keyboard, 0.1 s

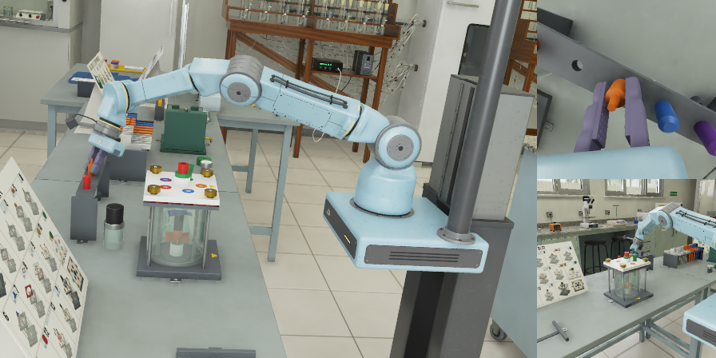R -396 500 1554, -30 91 -30, -71 0 70, 16. Base. Camera 1421, 4 29 96, 99 -12 0

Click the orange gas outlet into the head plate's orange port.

> r4 x7
